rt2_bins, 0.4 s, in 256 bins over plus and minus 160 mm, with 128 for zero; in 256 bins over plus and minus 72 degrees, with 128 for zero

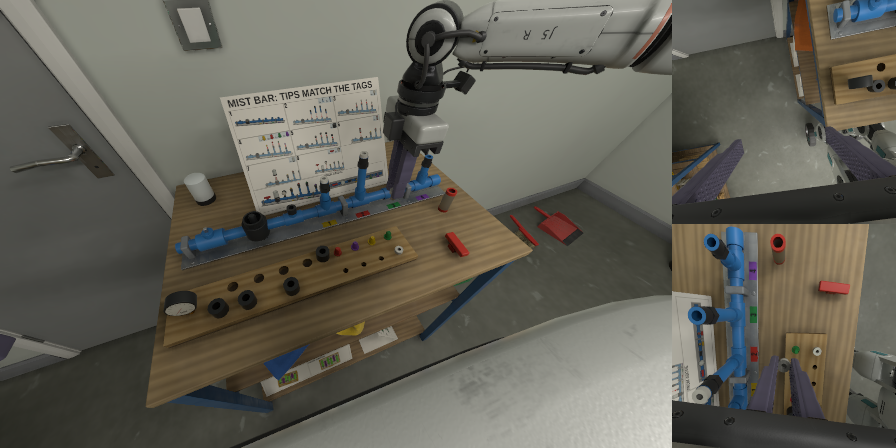R 464 -266 150, 0 1 -100, -100 8 1, 18. L 320 385 190, 0 0 -100, 0 -100 0, 128. Base. Head -18 49. Camera 144 -24 465, 63 -21 -75, -31 -95 0

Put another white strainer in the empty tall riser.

0 175 99 171 128 128 128 255 128 128 128 128 128 128 0 128 128 128 128 128
